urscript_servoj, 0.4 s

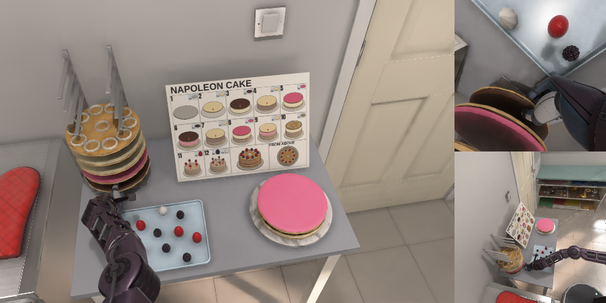R joints 79 3 -112 45 57 -33 -122, 731 15 850, 97 22 -14, -13 -3 -99, 5, tips 12 30 104, 20 47 105, 5 48 105, -8 34 54, -17 33 48. Torso joints 629. Base. Camera 140 -344 1721, 65 4 -76, 5 -100 -1
servoj([1.3834, 0.0489, -1.9467, 0.7857, 0.9941, -0.5692, -2.1252])
rq_move(239)
set_thumb([0.012, 0.030, 0.104])
set_index([0.020, 0.047, 0.105])
set_middle([0.005, 0.048, 0.105])
set_ring([-0.008, 0.034, 0.054])
set_little([-0.017, 0.033, 0.048])
set_torso([0.629])
set_base([0.000, 0.000, 0.0000])

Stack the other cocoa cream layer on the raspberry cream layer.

servoj([1.4224, 0.1980, -1.9848, 1.1615, 0.6288, -0.6774, -1.7208])
rq_move(255)
set_thumb([0.014, 0.041, 0.101])
set_index([0.019, 0.043, 0.103])
set_middle([0.005, 0.043, 0.103])
set_ring([-0.008, 0.034, 0.050])
set_little([-0.017, 0.033, 0.046])
set_base([0.000, 0.000, -0.0001])
